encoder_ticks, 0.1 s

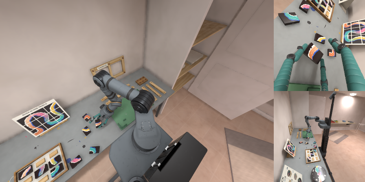R joints 35 -53 78 127 -20 -76 91, 472 188 109, 24 71 -67, 22 63 75, 89. Torso joints 978. Base. Head -41 52. Camera -3 119 956, 47 -41 -78, -65 -76 0
2446,1446,2932,3488,1819,1178,3080,89,978,0,0,2048,1583,2635

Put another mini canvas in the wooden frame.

2410,1375,2951,3556,2062,1015,3182,86,978,0,0,2048,1584,2635
